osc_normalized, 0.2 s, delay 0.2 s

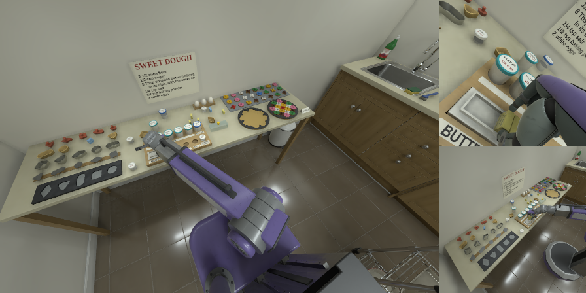R 677 230 67, -1 0 -100, 100 -6 -1, 16, tips 15 19 122, 15 68 123, 7 32 73, -8 29 66, -17 31 58. Base. Camera 22 139 811, 53 -27 -80, -45 -89 0

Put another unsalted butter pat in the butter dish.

[0.074, -0.237, 0.085, 0.000, 0.000, 0.000, 0.21, 0.000, -0.014, 0.000, 0.000, 0.026, 0.000, 0.000, 0.000, 0.000, 0.000, 0.001, 0.018, -0.001, 0.003, 0.010, 0.000, 0.000, 0.000]
